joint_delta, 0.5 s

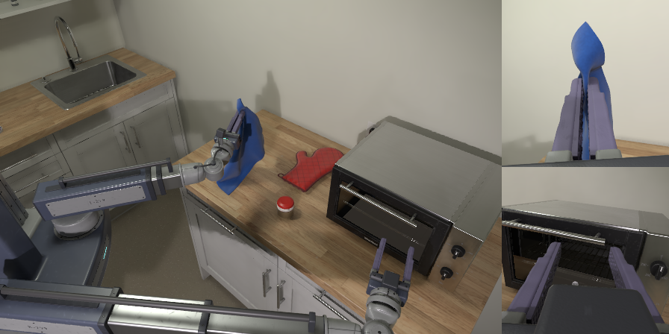R joints 8 186 216 92 -71 -91, 953 -69 1171, 45 89 3, 89 -45 0, 53. L joints 12 10 38 -109 -57 -79, 575 477 1229, 36 89 28, 93 -38 0, 5. Torso joints 675. Camera 625 -594 1905, -2 76 -65, 100 -2 -5

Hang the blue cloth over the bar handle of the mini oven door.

L405493492344499598495
